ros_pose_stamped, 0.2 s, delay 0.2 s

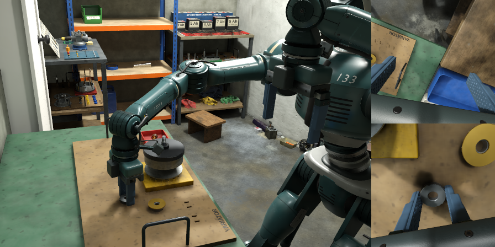R 620 -148 26, 1 0 -100, -6 100 0, 36. L 402 166 325, 1 0 -100, 0 100 0, 110. Base. Camera 884 618 599, -45 -79 -41, -88 48 4
right_pose: {position: {x: 0.6203, y: -0.1479, z: 0.0256}, orientation: {x: -0.029, y: 1.000, z: -0.002, w: 0.003}}
right_gripper: {position: 0.0361}
left_pose: {position: {x: 0.4017, y: 0.1657, z: 0.3246}, orientation: {x: -0.001, y: 1.000, z: 0.002, w: 0.004}}
left_gripper: {position: 0.1100}
base: {forward: 0.0000, left: 0.0000, turn_left: 0.000}

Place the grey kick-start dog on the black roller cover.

right_pose: {position: {x: 0.6144, y: -0.1505, z: 0.0530}, orientation: {x: -0.029, y: 1.000, z: -0.002, w: 0.003}}
right_gripper: {position: 0.0000}
left_pose: {position: {x: 0.4019, y: 0.1656, z: 0.3247}, orientation: {x: -0.001, y: 1.000, z: 0.002, w: 0.004}}
base: {forward: 0.0000, left: -0.0002, turn_left: 0.000}
